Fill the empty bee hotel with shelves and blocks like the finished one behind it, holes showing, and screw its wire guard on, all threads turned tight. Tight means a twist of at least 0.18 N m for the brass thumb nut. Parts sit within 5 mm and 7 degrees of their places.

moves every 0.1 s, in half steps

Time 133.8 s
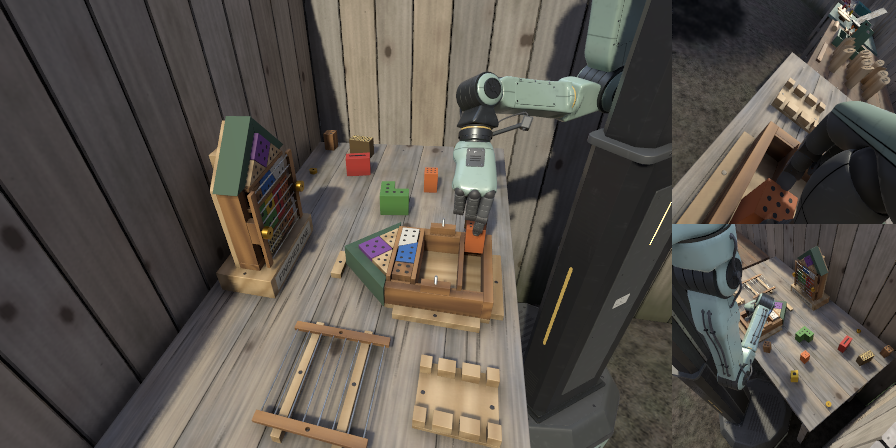C537 R561627413500600499472499404019t521530648i521581650m508554576r487552568e645583472

R500504500
hold
hold
R502512501
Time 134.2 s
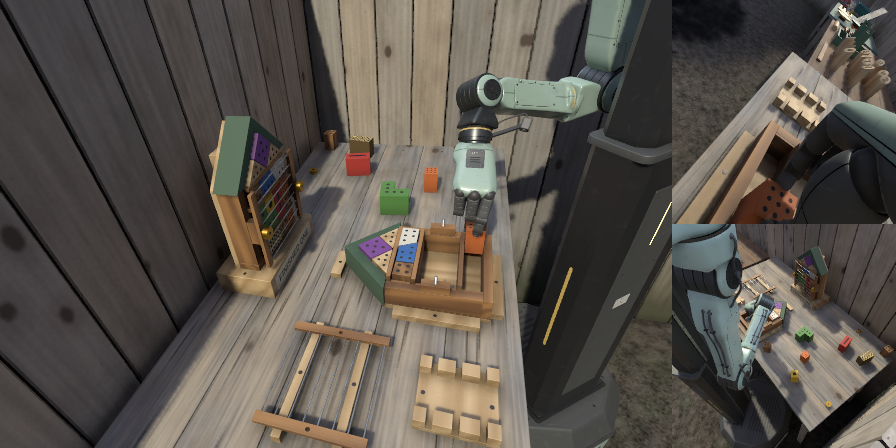C537 R561627413500600499472499404019t521530648i521581650m508554576r487552568e645582472

R502526501
R502536501
R500540503
R500534503
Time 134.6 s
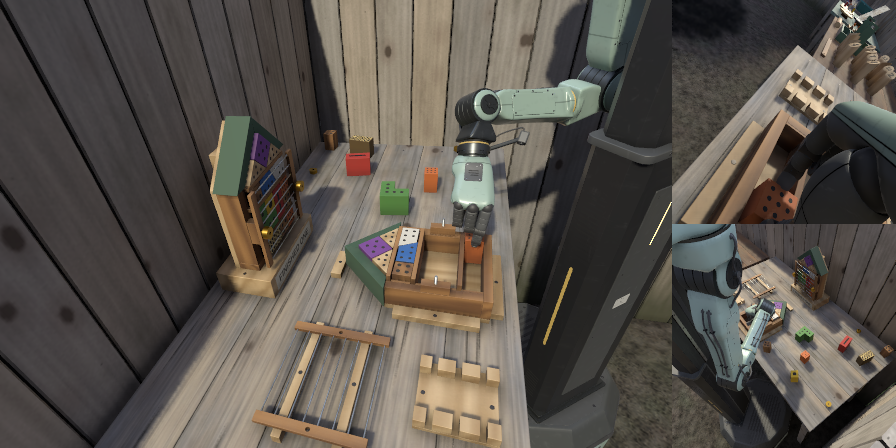C537 R561636414501600499472499404019t521530648i521581650m508554576r487552568e646582472

R502526501t502519495i502482495
R502514501t501507499i501494499
Rt500499500i500501500
hold
Rt500499500
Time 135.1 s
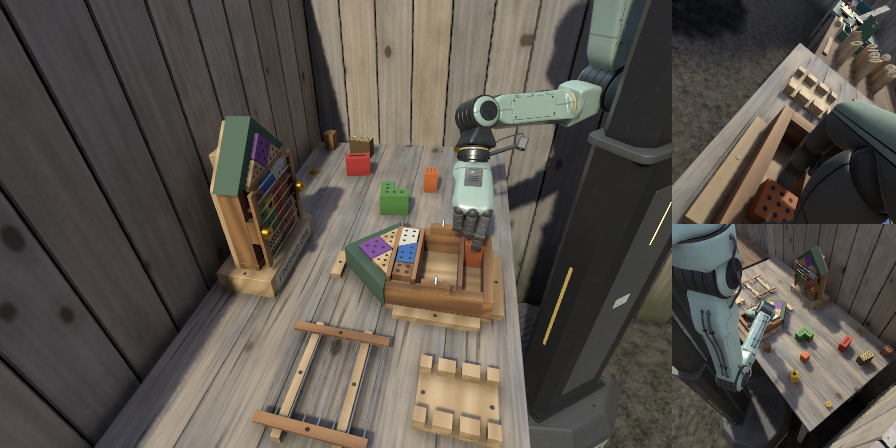C537 R562638414500600499472499404022t521528649i521583650m508554576r487552568e646582473

Rt500499500i500501500
Rt500497500i500502500
Rt499495500i499506500m500499504r500499503
Rt499496500i499505500m500498508r500499506
